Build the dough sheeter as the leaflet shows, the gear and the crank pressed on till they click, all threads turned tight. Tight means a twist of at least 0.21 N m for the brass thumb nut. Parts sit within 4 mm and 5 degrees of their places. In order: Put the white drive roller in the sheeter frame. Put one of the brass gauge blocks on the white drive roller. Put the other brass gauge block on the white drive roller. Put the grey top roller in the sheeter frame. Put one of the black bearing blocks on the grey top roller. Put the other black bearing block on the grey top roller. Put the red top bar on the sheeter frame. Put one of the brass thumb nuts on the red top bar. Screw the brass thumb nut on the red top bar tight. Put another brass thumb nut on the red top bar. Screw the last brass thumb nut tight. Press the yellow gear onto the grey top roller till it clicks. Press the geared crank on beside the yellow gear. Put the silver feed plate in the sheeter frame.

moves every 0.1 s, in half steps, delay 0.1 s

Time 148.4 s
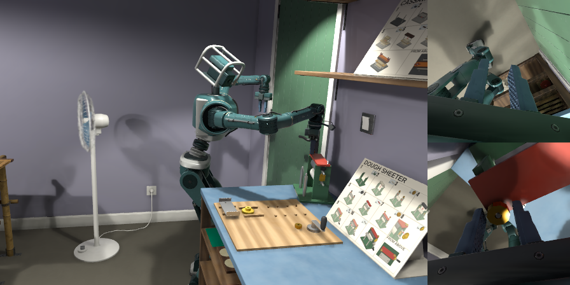C513 R631606678499600500469500405036e567565641 L588577836500600500583500444026e525533875

hold
hold
hold
R500500500500506500500
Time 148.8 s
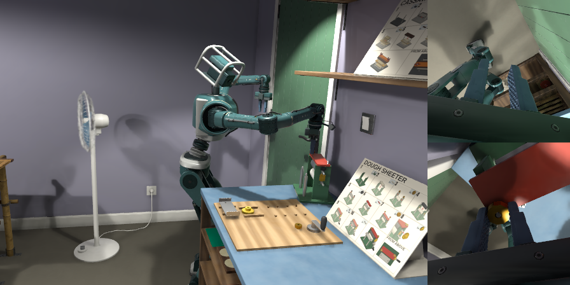C513 R631605678499600500469500405025e567565641 L588577836500600500583500444026e525533875

R500500500500530500500
R500500500500560500500
R500500500500588500500
R499500498500606500500
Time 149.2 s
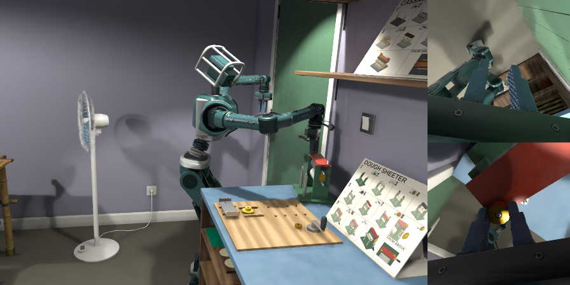C513 R631605678499600501442500418025e567565641 L588577836500600500583500444026e525533875

R499500498499612498500e499496498
R499500498499614498500
R499500498499616498500
R499500498500616500500
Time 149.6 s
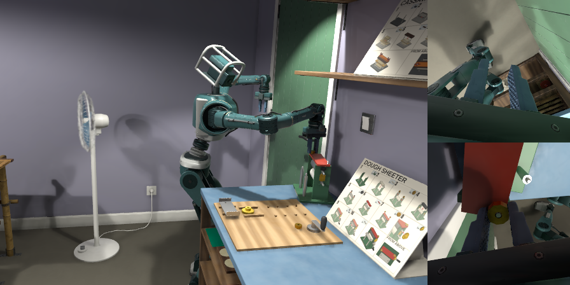C513 R631605678499600501401499486025e567565641 L588577836500600500583500444026e525533875

R499500498500616500500e500496500
R498500497499614498500
R498500497497616499500
R496500498497616499500
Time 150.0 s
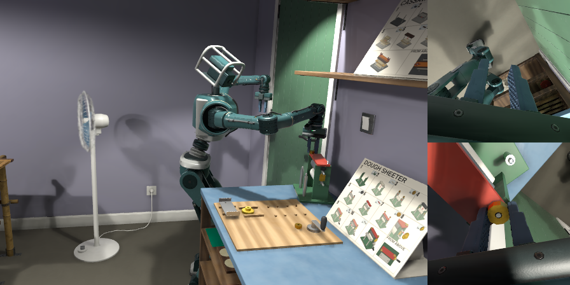C513 R631605678499600501423499564025e567565641 L588578836500600500583500444026e525533875

R496500498497616499500e499496498
R496500498498614501500
R497500499498614501500
R497500499498616501500e497498499
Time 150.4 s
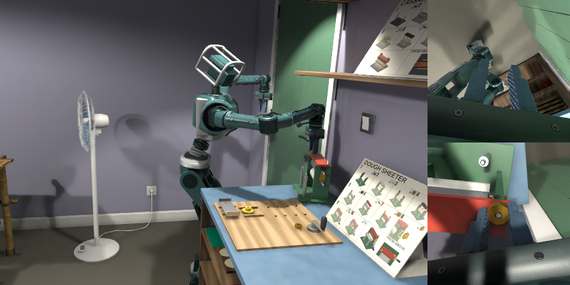C513 R631605678499600501495499600025e567566641 L588577836500600500583500444026e525532875

R496500500497616499500
R496500500497614499500
R496500500498614501500
R496500500500614500500e499496498
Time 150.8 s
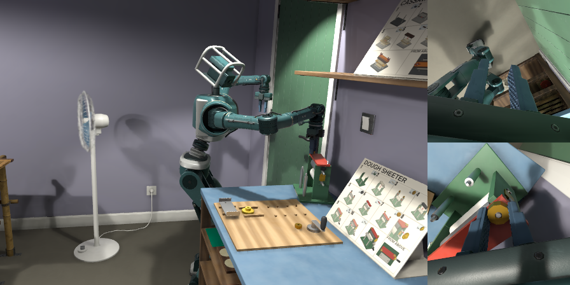C513 R631606677499600501571500570025e567566641 L588577836500600500583500444026e525533875

R497500502500614500500
R497500502498612501500
R498498501498600501500
R498498501500578500500
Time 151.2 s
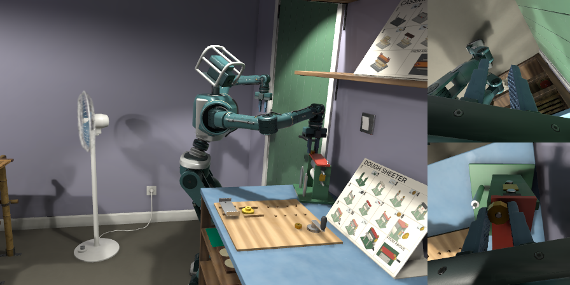C513 R631606677499600501600501496025e567565641 L588577836500600500583500444026e525533875

R498498501500546500500
hold
hold
hold
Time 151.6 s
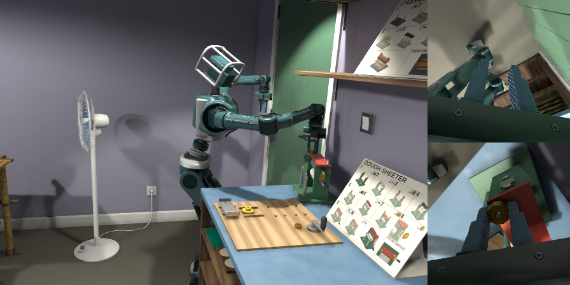C513 R631606677499600501595501469025e567566641 L588577836500600500583500444026e525533875

R498498501500500500511
hold
hold
hold
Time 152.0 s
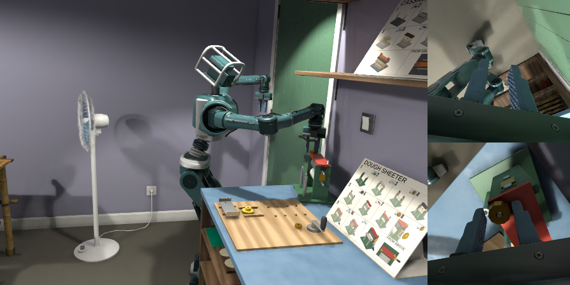C513 R631605678499600501595501469036e567566641 L587577836500600500583500444026e525533875

R500502500500492500500
R500502500500476500500e500494500
R500502500500448500500
R502500499500418500500
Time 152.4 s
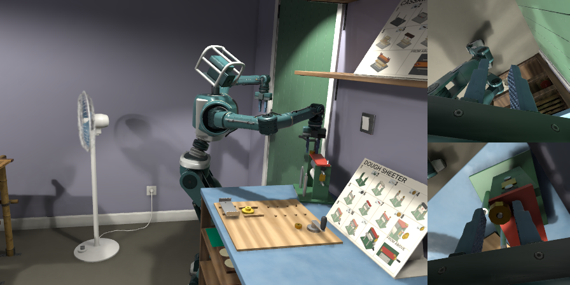C513 R631606678499600501599501487036e567565641 L587578836500600500583500444026e525533875

R500500500500396500500
R500500500501388502500
R500500500501384502500e500496500
R500502500500384500500
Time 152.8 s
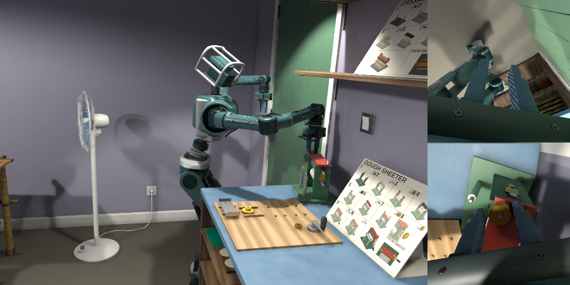C513 R631605678499600501579500561036e567566641 L588577836500600500583500444026e525533875

R500502500500384500500
R500502500500386500500
R500498500500386500500
R500498500500384500500e501494502
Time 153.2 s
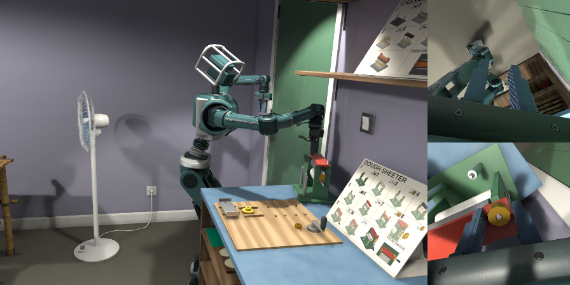C513 R631606678499600501508499600036e567566641 L588578836500600500583500444026e525532876

R500500500501384502500
R500500500500386500500
R500498500500386500500
R500500500500386500500e500498500
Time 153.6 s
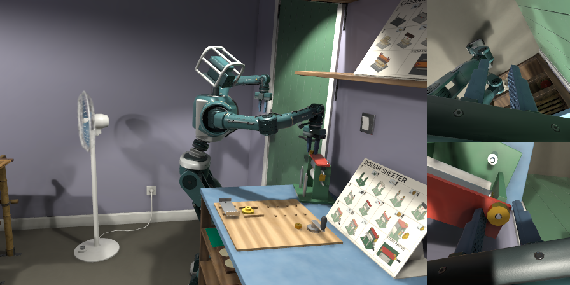C513 R631606678499600501432499573036e567566641 L587577836500600500583500444026e525533875

R500500500501384502500
R500500500500384500500
R500500500500384500500e500496500
R500500500500386500500
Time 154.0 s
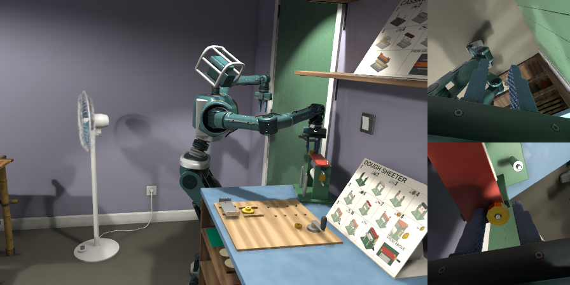C513 R631606678499600501400499498036e567565641 L588577836500600500583500444026e525533875

R500500500500386500500
R500502500500384500500
R500500500500384500500
R500500500501386502500e500496500
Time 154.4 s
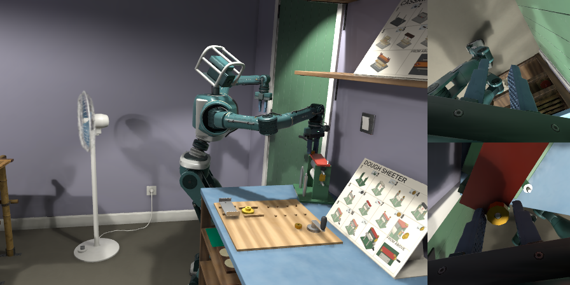C513 R631606678499600501434500425036e567566641 L588577836500600500583500444026e525533875

R500500500501412502500
R500500500500456500500
hold
hold
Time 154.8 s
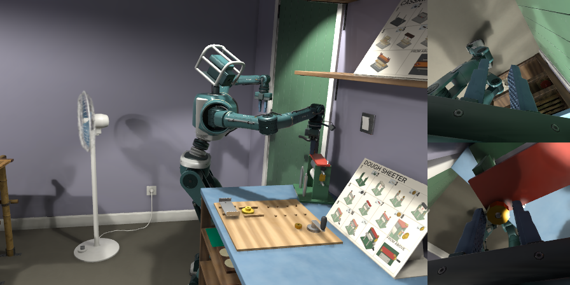C513 R631606678499600501469500405036e567565641 L588578836500600500583500444026e525532875

R500500500500500500476
hold
hold
hold
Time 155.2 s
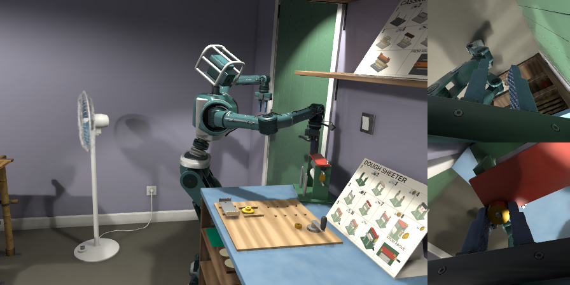C513 R631606678499600501469500405026e567565641 L588577836500600500583500444026e525532875

hold
hold
R500500500500512500500
R500500500500534500500
R500500500500560500500
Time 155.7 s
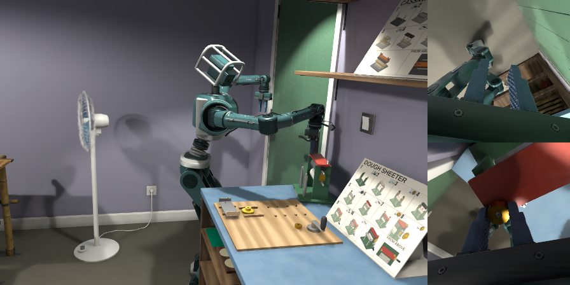C513 R631606678499600501459500409025e567566641 L588577836500600500583500444026e525532875

R500500500500586500500
R501500497499602498500e500496500
R499500498499608498500
R499500498497608499500
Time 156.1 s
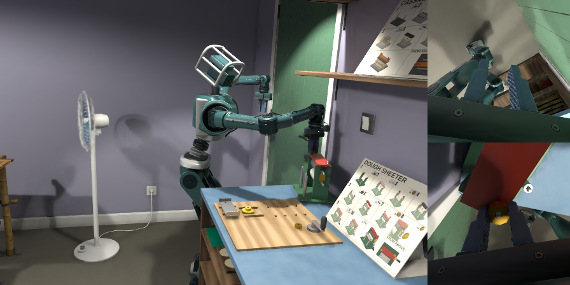C513 R631606678499600501411500455025e567566641 L587578836500600500583500444026e525533875

R499500498498608501500
R499500498500608500500e499496498
R499500498498608501500
R498500497498608501500
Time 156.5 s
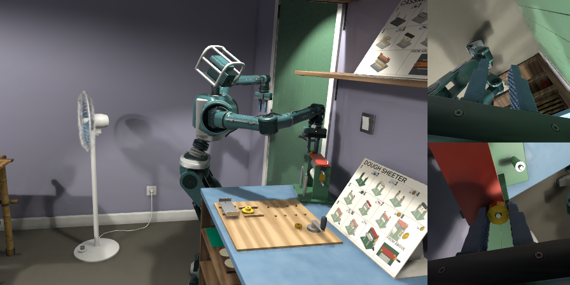C513 R631606678499600501405499532025e567565641 L588577836500600500583500444026e525532875

R498500497498608501500
R496498498498608501500e500496500
R496498498498608501500
R496498498498608501500
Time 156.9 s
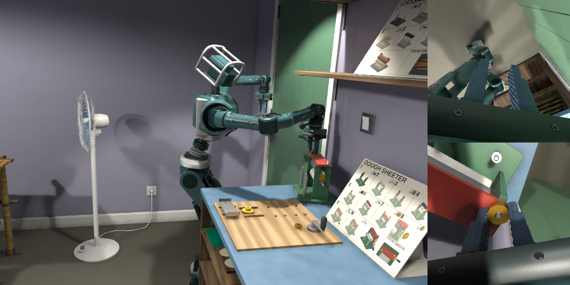C513 R631606678499600501455498589025e567565641 L588578836500600500583500444026e525533875

R496498498498608501500e500496500
R496498498498608501500
R496498500498608501500
R496498500498608501500
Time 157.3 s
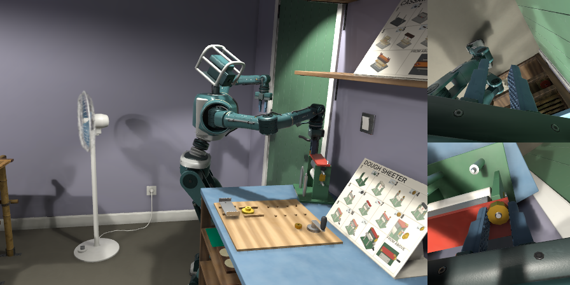C513 R631606678499600501531499595025e567566641 L588577836500600500583500444026e525532875

R496498500498608501500e501496502
R496498500498608501500
R496498500498608501500
R497498502498596501500
